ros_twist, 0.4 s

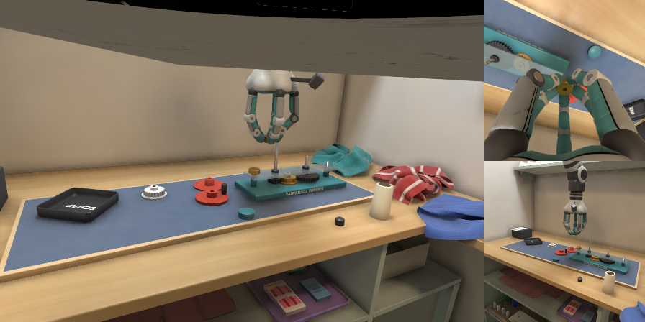R 606 73 167, 0 -1 -100, 13 99 0, 21, tips 0 -17 146, 17 -6 147, 11 15 146, -12 15 147, -17 -5 146. Camera -28 181 289, 96 -8 -27, -7 -100 5

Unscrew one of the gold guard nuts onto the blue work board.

twist: {linear: {x: -0.124, y: 0.162, z: -0.113}, angular: {x: 0.00, y: 0.00, z: -1.10}}
gripper: {position: 0.006}
thumb: {thumb_x: 0.000, thumb_y: 0.000, thumb_z: 0.000}
index: {index_x: 0.002, index_y: 0.003, index_z: 0.000}
middle: {middle_x: 0.001, middle_y: -0.001, middle_z: -0.002}
ring: {ring_x: 0.000, ring_y: 0.000, ring_z: 0.000}
little: {little_x: -0.001, little_y: -0.003, little_z: 0.001}
